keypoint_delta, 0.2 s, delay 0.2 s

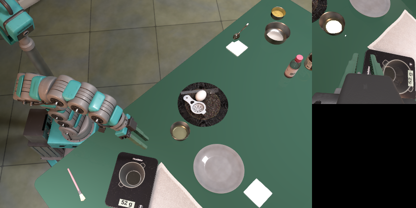R -86 1074 398, 55 80 -22, -14 -17 -97, 26. Camera 1945, -3 89 46, 100 4 0

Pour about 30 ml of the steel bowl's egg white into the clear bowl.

R569512570504498504505498504
